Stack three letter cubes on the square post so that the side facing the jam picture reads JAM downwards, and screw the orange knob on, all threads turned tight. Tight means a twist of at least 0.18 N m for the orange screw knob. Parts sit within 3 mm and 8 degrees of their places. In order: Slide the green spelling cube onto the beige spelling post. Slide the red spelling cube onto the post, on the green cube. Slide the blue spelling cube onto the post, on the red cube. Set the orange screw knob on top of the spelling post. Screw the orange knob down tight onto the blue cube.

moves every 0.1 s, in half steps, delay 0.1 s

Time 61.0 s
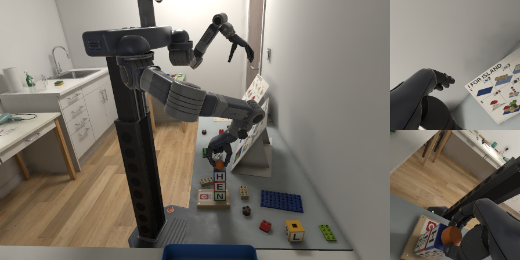C525 R513626440500600499405500532027t516525624i524566626m506567625r490540559l479540553e487547394 L556553580500600500405500531096t515512623i521394624m504394625r487393622l472396602e491555627

R497500500501606499500t501518495i499491497m500492497r500501498e411518458
R497500500499606499500t501516496i498492498m500493498r500501498
R499500499499606499500t502516496l500501499e398508469
R499500499501606499500t502518496i498491498r500501499
R499500499501606499500t503519495i499490497m500491497r499501499e397496484
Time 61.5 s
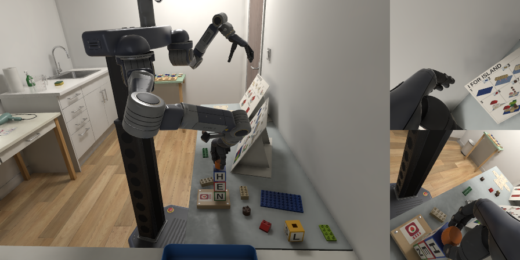C525 R513626440500600499477501597028t515524624i524567626m506568625r490542556l478542551e462551383 L556553580500600500405500531096t515512623i521394624m504394625r487393622l472396602e491555627

R499502499499604499500t503520495
R499502499499600499500e429468494
R497500497500580500500i498490497r500501500
R497500497500556500500m499491497
R499500499499528499500
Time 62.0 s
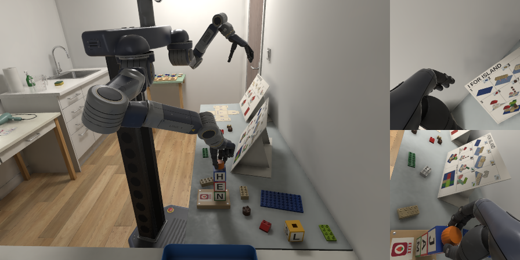C525 R513626440500600500559500580028t515525624i524566625m507568625r490543556l478542551e440545380 L556553580500600500405500531096t515512623i521394624m504394625r487393622l472396602e491555627

R497500497499508499500
Re506492500
hold
hold
Rt502515496i499492498m500493498
